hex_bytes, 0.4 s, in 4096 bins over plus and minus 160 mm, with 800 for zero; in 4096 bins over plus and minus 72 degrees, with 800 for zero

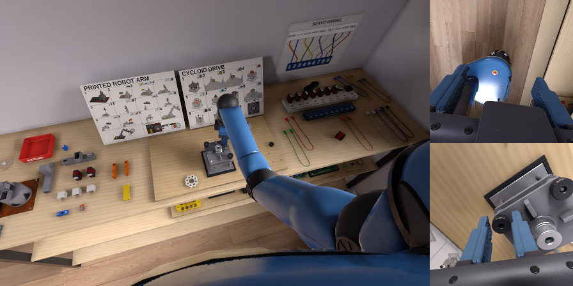R 45 775 525, 0 100 0, -15 0 -99, 30. L -548 745 -140, -1 100 0, -18 0 98, 94. Base. Head -15 57. Camera 1758, 0 84 55, 100 0 0

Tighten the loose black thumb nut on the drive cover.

7FE8038067FA80A311FEF800800800800800800000800800800800800
